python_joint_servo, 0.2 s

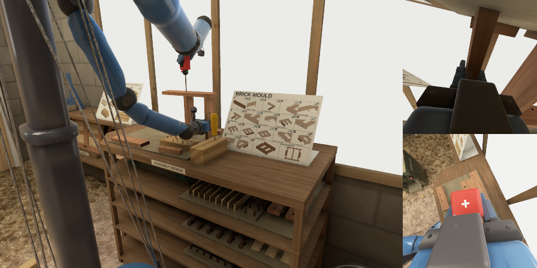R joints -35 62 50 36 -84 -51, 602 314 420, -1 71 -71, 100 2 0, 46. L joints -13 13 48 -133 -38 -40, 666 187 106, 97 25 0, -25 97 0, 22. Torso joints 770. Base. Camera -261 -782 455, 63 72 -30, 74 -67 -3
right.servo_j([-0.615, 1.077, 0.868, 0.630, -1.460, -0.884])
right.gripper.move(0.046)
left.servo_j([-0.221, 0.232, 0.841, -2.320, -0.670, -0.699])
left.gripper.move(0.022)
torso.move(0.770)
base.move(0.000, 0.000, 0.000)

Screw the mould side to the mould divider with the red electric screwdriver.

right.servo_j([-0.617, 1.071, 0.847, 0.622, -1.435, -0.892])
right.gripper.move(0.037)
left.servo_j([-0.222, 0.242, 0.827, -2.306, -0.674, -0.713])
left.gripper.move(0.000)
